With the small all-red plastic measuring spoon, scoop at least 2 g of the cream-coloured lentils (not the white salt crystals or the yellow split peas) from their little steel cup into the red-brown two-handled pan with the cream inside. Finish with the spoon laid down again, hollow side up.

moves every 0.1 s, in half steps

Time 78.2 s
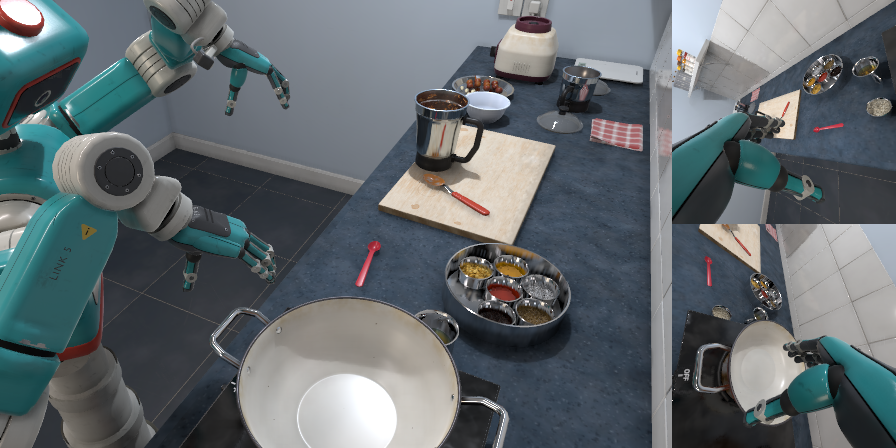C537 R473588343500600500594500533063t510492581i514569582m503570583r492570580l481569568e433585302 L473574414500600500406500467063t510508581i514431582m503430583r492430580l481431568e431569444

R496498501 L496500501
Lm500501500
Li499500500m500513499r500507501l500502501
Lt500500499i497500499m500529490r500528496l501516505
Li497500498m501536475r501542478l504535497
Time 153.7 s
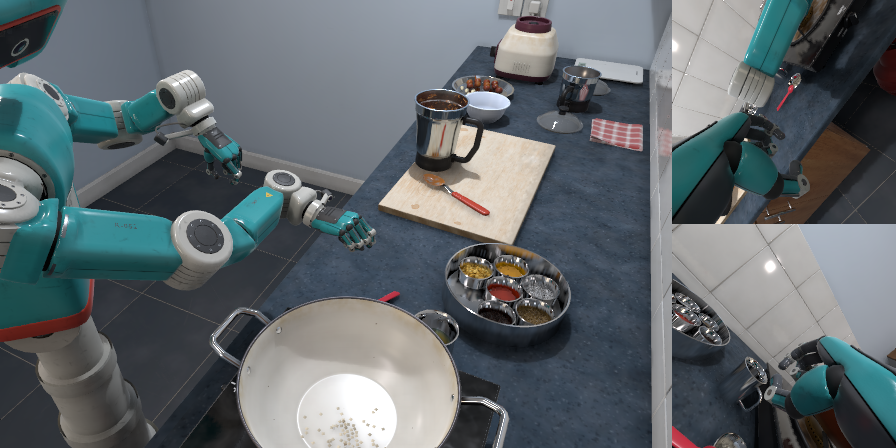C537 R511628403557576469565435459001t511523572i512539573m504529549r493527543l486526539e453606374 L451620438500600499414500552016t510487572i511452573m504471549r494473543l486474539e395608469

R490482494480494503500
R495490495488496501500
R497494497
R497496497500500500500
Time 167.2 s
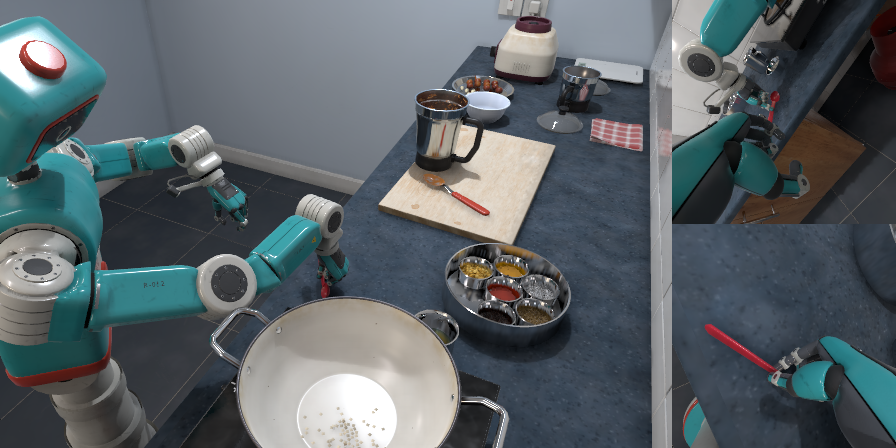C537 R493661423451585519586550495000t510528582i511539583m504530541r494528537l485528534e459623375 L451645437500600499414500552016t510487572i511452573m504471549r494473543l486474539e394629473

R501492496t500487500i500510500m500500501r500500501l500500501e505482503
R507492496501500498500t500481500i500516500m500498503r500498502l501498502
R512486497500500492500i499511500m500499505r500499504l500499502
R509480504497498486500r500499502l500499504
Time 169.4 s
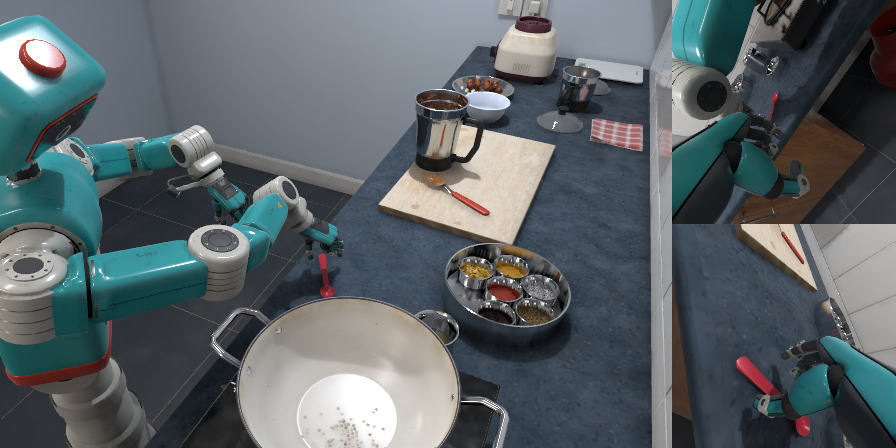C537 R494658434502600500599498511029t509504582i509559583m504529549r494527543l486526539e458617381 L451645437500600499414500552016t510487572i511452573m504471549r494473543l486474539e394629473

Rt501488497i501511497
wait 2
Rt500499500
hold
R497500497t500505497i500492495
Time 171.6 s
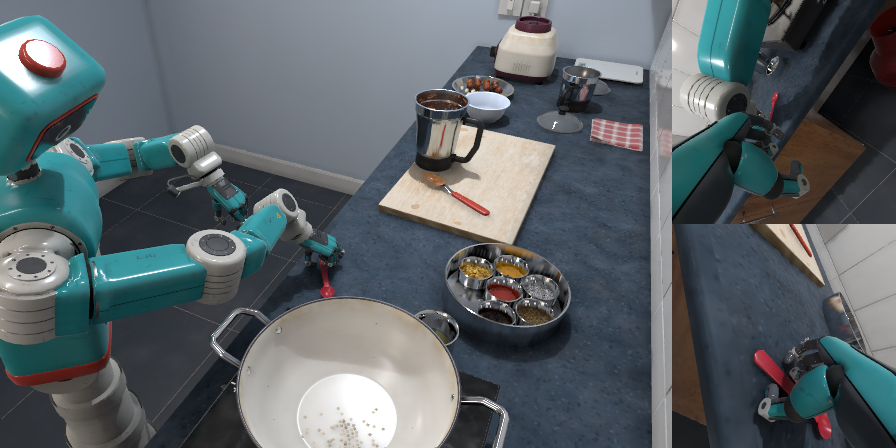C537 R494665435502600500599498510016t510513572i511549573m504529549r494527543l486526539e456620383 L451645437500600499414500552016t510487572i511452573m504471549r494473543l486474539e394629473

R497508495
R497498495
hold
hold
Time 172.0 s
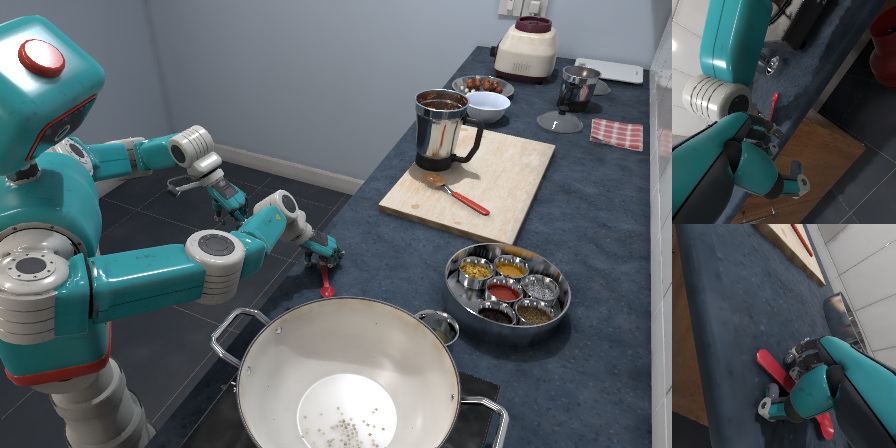C537 R494665435502600500599498510016t510513572i511549573m504529549r494527543l486526539e455620383 L451645437500600499414500552016t510487572i511452573m504471549r494473543l486474539e394629473

hold
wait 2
Rt501503500i501497500
Rt501505500i501490500
Ri501495500
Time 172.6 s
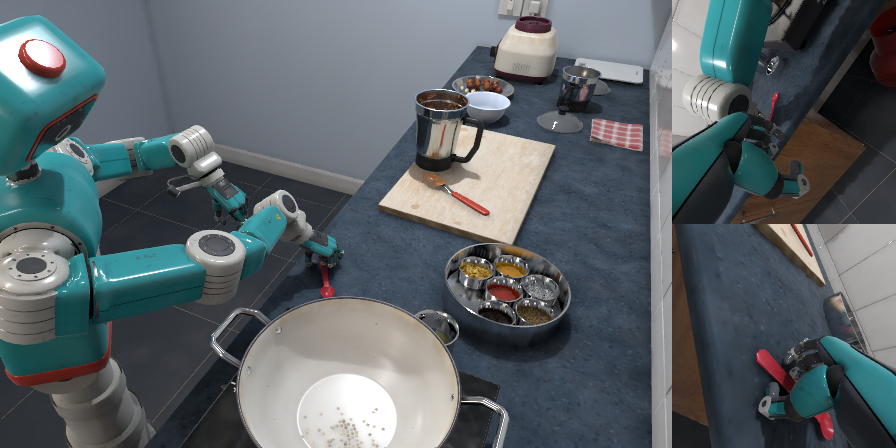C537 R494665435502600500599498510012t511515572i511545573m504529549r494527543l486526539e455620383 L451645437500600499414500552016t510487572i511452573m504471549r494473543l486474539e394629473

Ri500495500
Rt500502500i500497500
hold
R497500497t500503500
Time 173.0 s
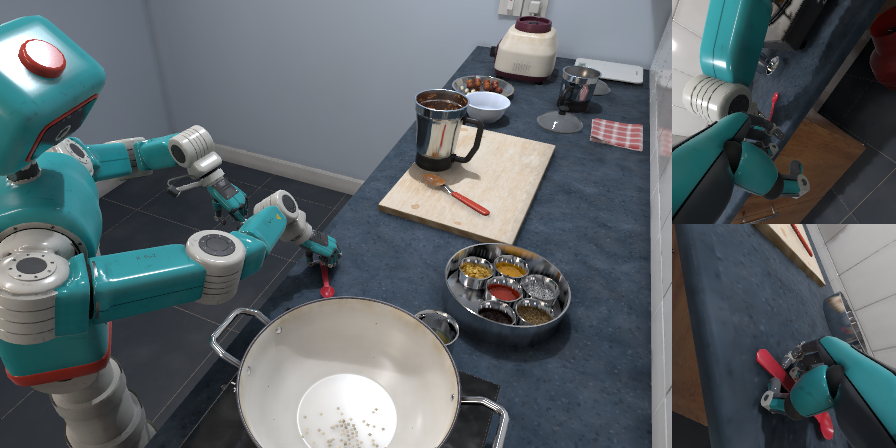C537 R494665435502600500599498510006t511518572i512540573m504529549r494527543l486526539e455620383 L451645437500600499414500552016t510487572i511452573m504471549r494473543l486474539e394629473

Rt500500499
Rt501503498i501496498m500500499r500500499
Rt500505498i501494497m500500498r500500498l501500498
Rt500504499i501495498
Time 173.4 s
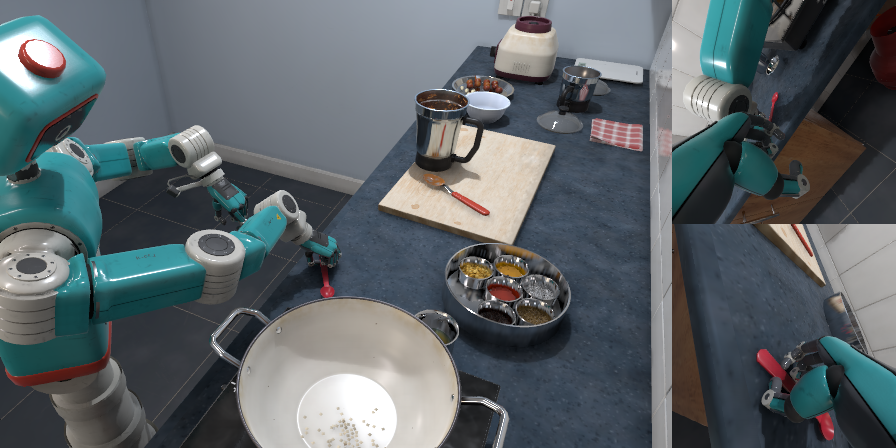C537 R494665435502600500599498510005t511519571i512539572m505529548r494527542l486526538e455620383 L451645437500600499414500552016t510487572i511452573m504471549r494473543l486474539e394629473

Rt501505499m500500498r500500498
R497500495t501505499m500500498r500500498l500500498
Rm500500498
Rm500500498
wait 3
R497496495 L497496497
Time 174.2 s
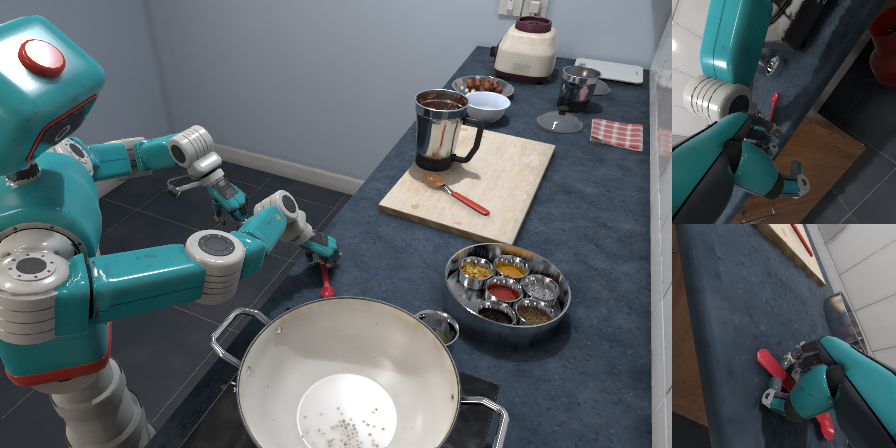C537 R494665435502600500599498510004t511520571i512539572m505529544r494527540l486526535e455620383 L451645437500600499414500552016t510487572i511452573m504471549r494473543l486474539e394629473

R497486495e492500502 L497486497e502486500
R497470497e486492503 L500470498e500468500
R497456495501500498500t501505498i501494498m500500499r500501499l500501499e485480506 L498456499e502458500
R497446495e485470506 L497446497e504452499
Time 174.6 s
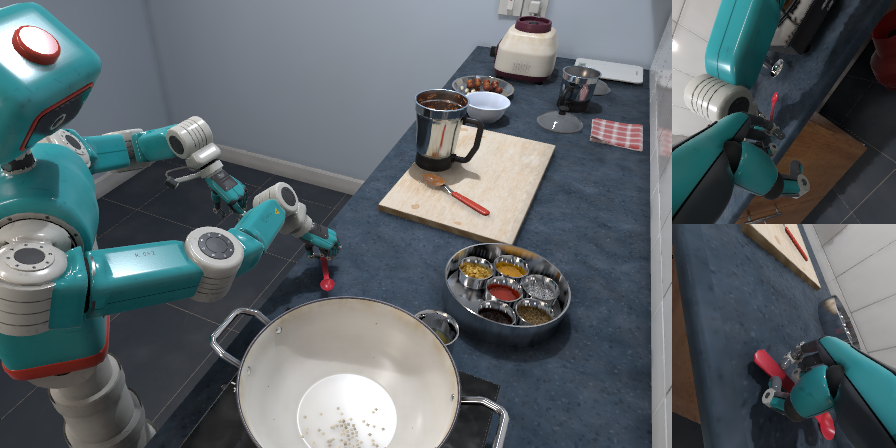C537 R494660435503600501599497510004t512520572i512539572m505529544r494527539l486526535e454619383 L451639438500600499414500552016t510487572i511452573m504471549r494473543l486474539e394623473

R497444495e485464508 L497446497e504450499
R497452495t500506497i501494497m500500498r499500499e486462510 L499452496e502454500
R497456495e486462510 L499456496e501456498
R497456497e486458512 L499458496e501456498
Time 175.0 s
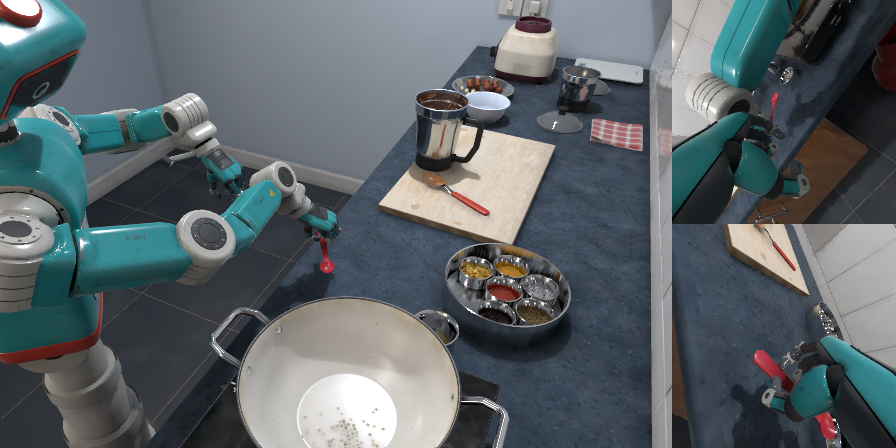C537 R494649435503600501599497510004t512520572i512538573m505529542r493527538l486527534e451611383 L451628437500600499414500552016t510487572i511452573m504471549r494473543l486474539e394612473

R497456495e486458512 L498458499e500458498
R497456495e484458512 L498456499e501456498
R497462495e483458514 L499462496e500458498
R497476495e483466514 L499476496e500468498
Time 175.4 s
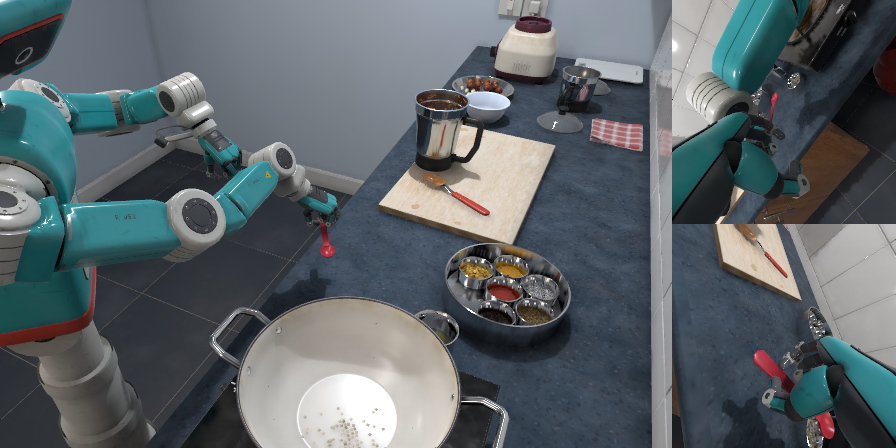C537 R494642435503600501599497510004t512520572i512538573m505529542r493527538l486527534e448603385 L451621437500600499414500552016t510487572i511452573m504471549r494473543l486474539e394603473

Re488484511
hold
R497498495500500500500
R497496495
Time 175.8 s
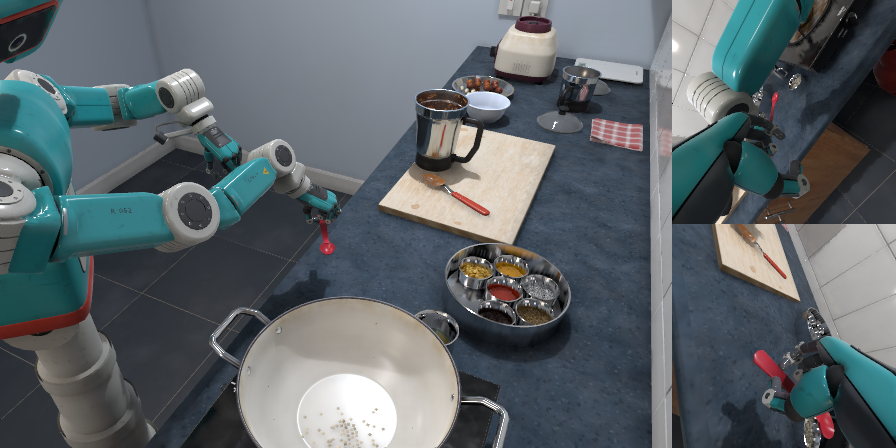C537 R494640435503600500599497510004t512520572i512538573m505529542r493527538l486527534e447602386 L451619437500600499414500552016t510487572i511452573m504471549r494473543l486474539e393601472

hold
hold
R507492486511506502500
R519488475523514503500e521510468
R527488467530520503500e527510459
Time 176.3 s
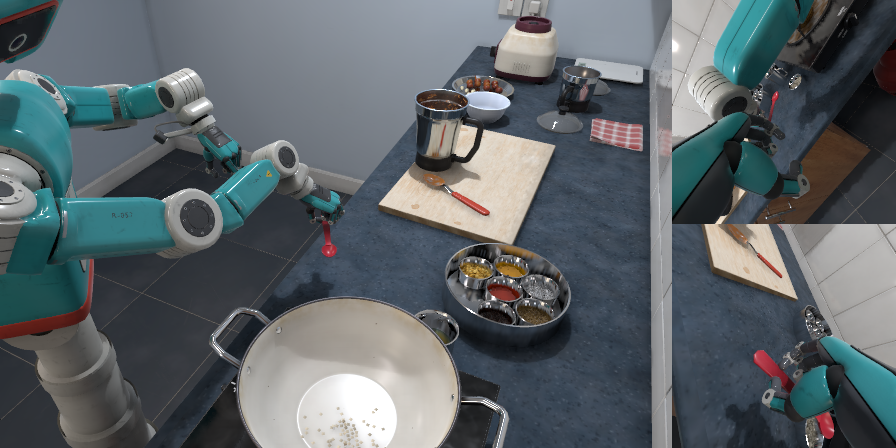C537 R495639434502600506600497507004t512520572i512538573m505529542r493527538l486527534e449603382 L451619438500600499414500552016t510487572i511452573m504471549r494473543l486474539e393601472

R529486466532522503500e525508459
R529486468531522499500e522506462
R527486469530522497500e518502465
R527486469528524497500e511504471
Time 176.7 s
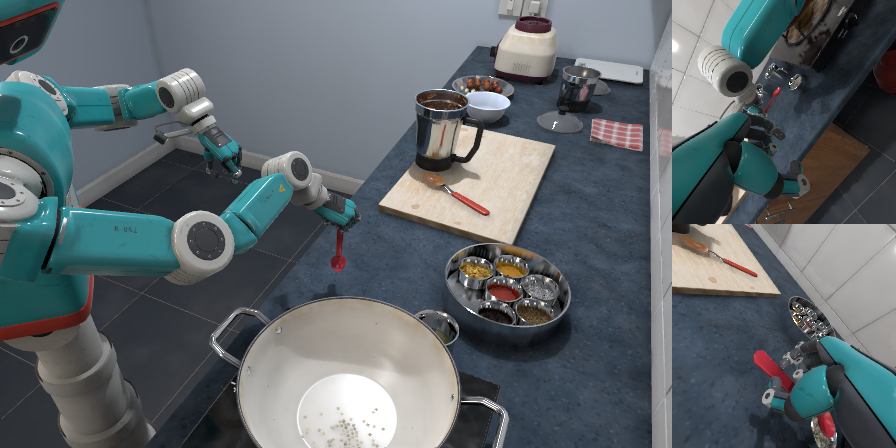C537 R503636428505595529599498488004t511520572i512538573m505529542r493527538l486527534e454605373 L451619437500600499414500552016t510487572i511452573m504471549r494473543l486474539e393601472

R526488469528526495500e507506478
R526490471525528494500e504508483
R526488473523528492500e501506487
R525488474522528491500e501506494
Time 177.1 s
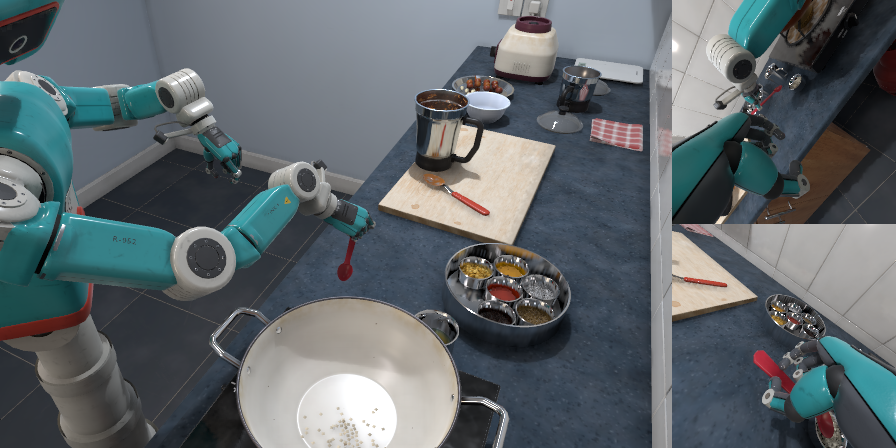C537 R509634423516588545595498469004t511520572i512538573m505529542r493527538l486527534e455607368 L451619437500600499414500552016t510487572i511452573m504471549r494473543l486474539e393601472

R523488474520530489500
R521490475518532490500
R521490475516532488500
R519490475515532486500
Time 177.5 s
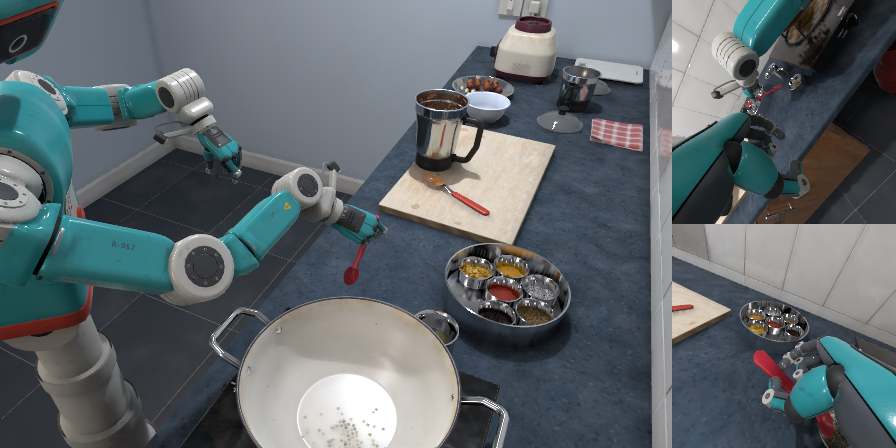C537 R515632418534580550585497448004t511520572i512538573m505529542r493527538l486527534e454608367 L451619437500600499414500552016t510487572i511452573m504471549r494473543l486474539e393601472

R516490473515532486500t502506498m500501500r500501499l500500499
R514492472513532487500
R513494470513532487500
R511496469513532485500
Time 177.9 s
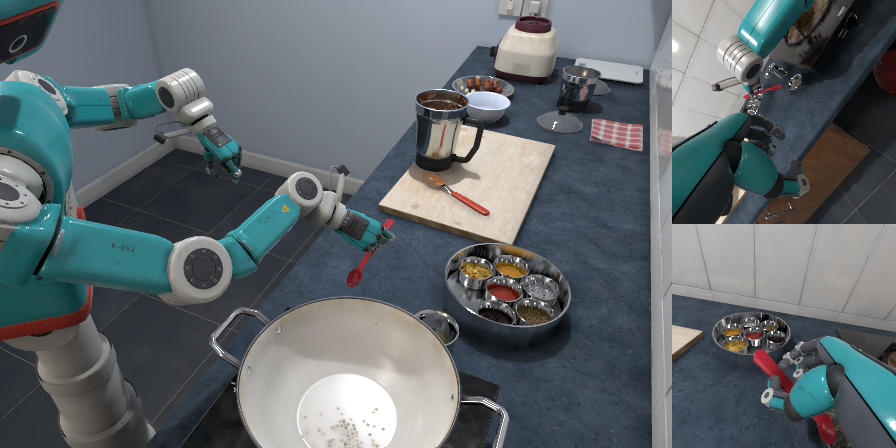C537 R519630413553570548570495429004t512519572i512538573m505530542r493528537l485527534e453609368 L451619437500600499414500552016t510487572i511452573m504471549r494473543l486474539e393601472

R508496465515532484500
R507502459515532484500
R504506458512532483500
R504510456512530483500
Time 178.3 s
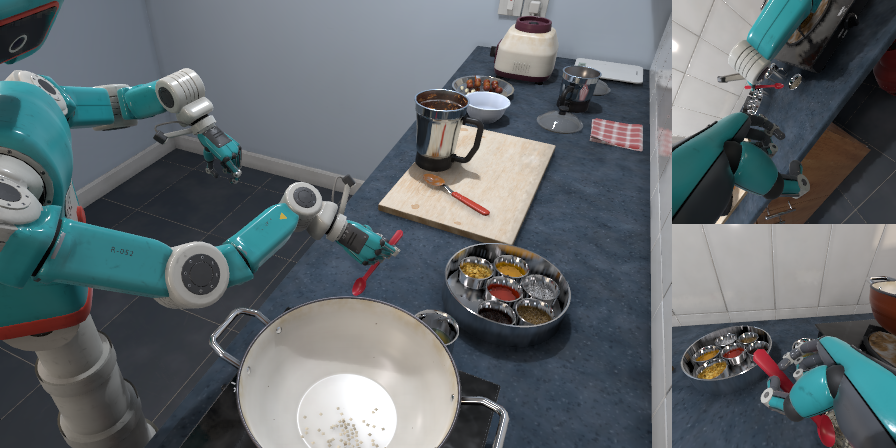C537 R522631405571558540551496414004t513519572i512538573m505530542r493528537l485527534e452611368 L451619437500600499414500552016t510487572i511452573m504471549r494473543l486474539e393601472

R501514454512528483500
R500516459508524484500
R498514467505518488500
R498508476504512493500
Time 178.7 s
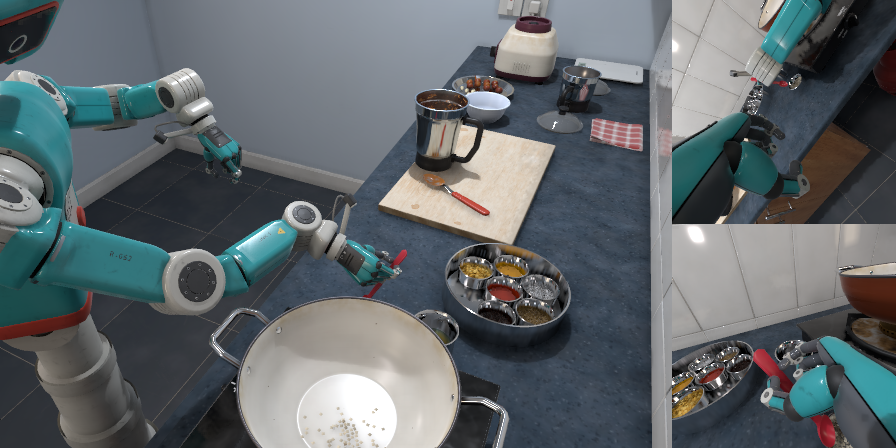C537 R523634397583547530535497406004t513519572i512538573m505530542r493528537l485527534e450613367 L451619437500600499414500552016t510487572i511452573m504471549r494473543l486474539e393601472

R498504484503508495500
hold
hold
R497498495
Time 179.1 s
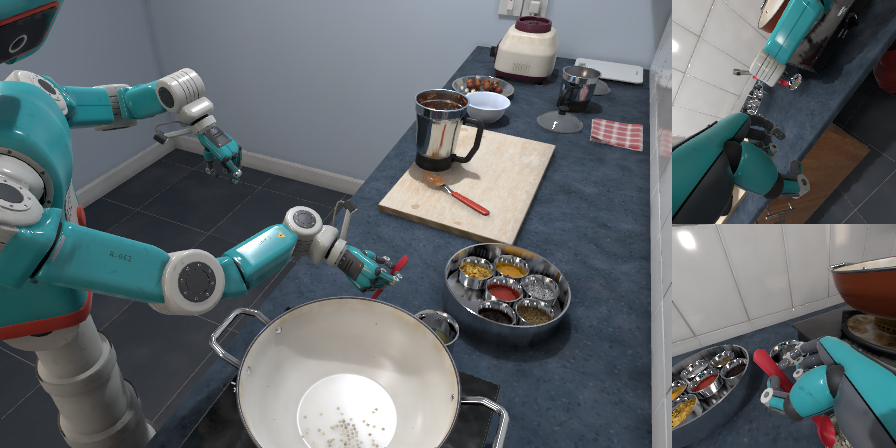C537 R523635396585545527532498405004t513519572i512538573m505530542r493528537l485527534e450613367 L451619437500600499414500552016t510487572i511452573m504471549r494473543l486474539e393601472

hold
R497502495
R494510493495496497500t499506498i500495498
R492518492495492495500
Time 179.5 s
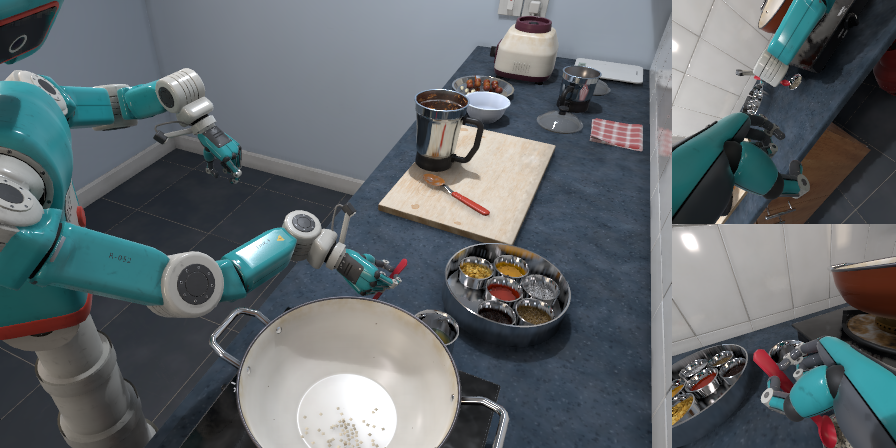C537 R523636395585545528533496406004t512519572i512538573m505530542r493528537l485527534e450614367 L451619437500600499414500552016t510487572i511452573m504471549r494473543l486474539e393601472

R489524490
R489524490498498500500i501496498
R490522492t501505498m500500501r500500501l500500501
R490520494497498505500t501504498i501497498
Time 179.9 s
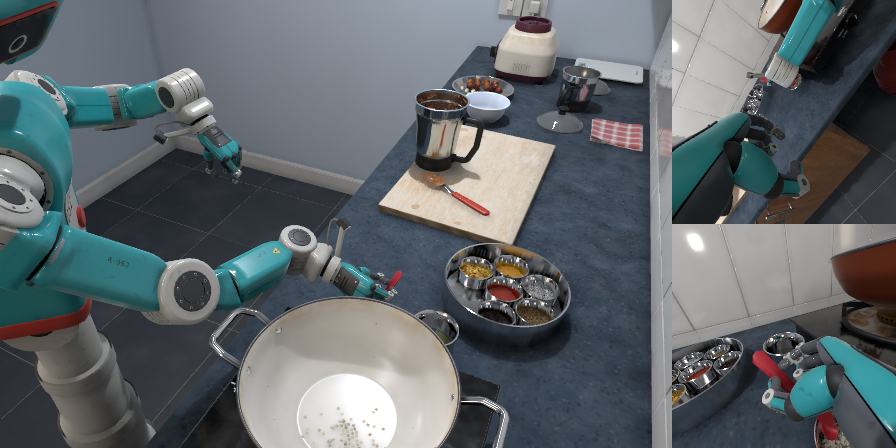C537 R521641394584545529535494407004t511520572i512538573m505530542r493528537l485527534e448616366 L451619437500600499414500552016t510487572i511452573m504471549r494473543l486474539e393601472

R488516493495494512500m500499502
R486512493493492520500t500503498r500499501l501500501
R486512495490490525500t500505498i500496498
R490514500488488528500t500507497i500495497
